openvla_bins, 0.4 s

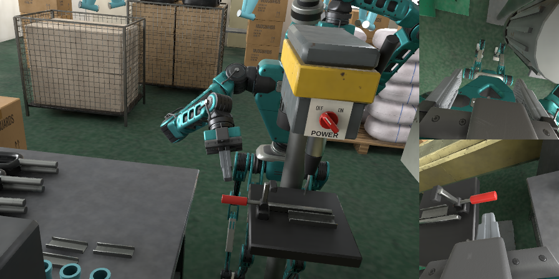R 45 90 936, 9 89 -44, -99 12 4, 0. L 352 -220 1108, -8 91 41, -99 -11 5, 94. Camera 525, 8 -91 -41

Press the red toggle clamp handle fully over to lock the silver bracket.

129 187 107 128 128 128 1 128 128 128 128 128 128 255
